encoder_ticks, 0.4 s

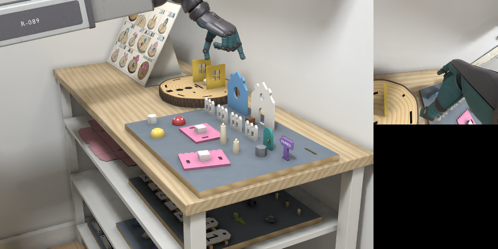R joints 3 96 149 -25 -66 51, 777 -103 156, 9 4 -99, 66 -75 3, 60, tips 15 -7 122, 16 100 120, 7 36 86, -8 31 78, -18 32 70. Torso joints 583. Base. Camera 16 -1348 505, 42 83 -36, 89 -46 -3
2087,3142,149,1758,1299,2633,60,15,-7,122,16,100,120,7,36,86,-8,31,78,-18,32,70,583,0,0,2048

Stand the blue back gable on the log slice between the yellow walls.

2094,3145,159,1683,1220,2811,61,15,-7,122,16,101,120,7,36,85,-8,31,78,-18,32,71,583,0,0,2048
